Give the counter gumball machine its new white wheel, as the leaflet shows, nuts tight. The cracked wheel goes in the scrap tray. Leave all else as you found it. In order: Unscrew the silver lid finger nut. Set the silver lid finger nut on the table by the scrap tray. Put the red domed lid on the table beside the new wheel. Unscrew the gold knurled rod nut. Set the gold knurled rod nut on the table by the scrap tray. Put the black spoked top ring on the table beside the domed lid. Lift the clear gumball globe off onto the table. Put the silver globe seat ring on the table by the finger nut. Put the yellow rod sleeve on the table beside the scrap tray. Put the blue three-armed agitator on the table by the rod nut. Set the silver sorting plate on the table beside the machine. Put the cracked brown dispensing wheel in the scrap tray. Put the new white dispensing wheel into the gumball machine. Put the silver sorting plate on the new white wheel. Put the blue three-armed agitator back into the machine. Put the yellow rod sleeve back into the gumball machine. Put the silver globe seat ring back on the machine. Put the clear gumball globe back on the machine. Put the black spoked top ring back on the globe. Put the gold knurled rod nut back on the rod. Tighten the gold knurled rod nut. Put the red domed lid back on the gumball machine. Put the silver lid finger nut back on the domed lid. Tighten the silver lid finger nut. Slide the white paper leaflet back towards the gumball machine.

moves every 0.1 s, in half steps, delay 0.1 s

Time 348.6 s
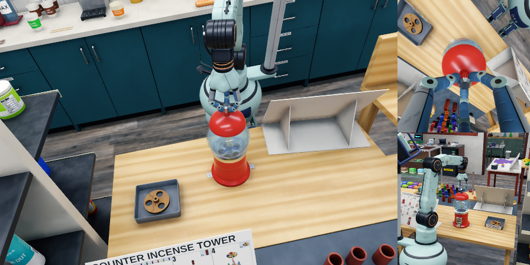C545 R504646425500600500597500526021t500484646i517510646m485510646e520577510

R499502501499608501500
R499502501500610500500
R500502500500608500500
R500502500501610501500
R500502500501610501500i476489486m522485484
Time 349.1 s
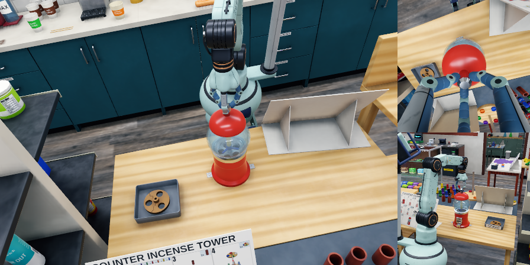C545 R504646426500600500565500424021t500483646i517509646m485510646e520577511

R500502500500612500500
R500502500499608501500
R500502500499610501500
R500502500500608500500
R500502500500610500500
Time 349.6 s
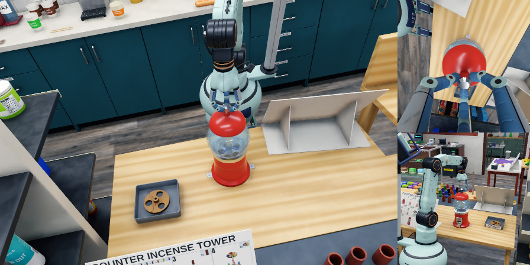C545 R504646426500600500469500405021t500483646i517510646m484510646e520577511

R499502499501612501500
R499502499501610501500
R500502497500610500500
R499502499499610501500
R499502499500608503500
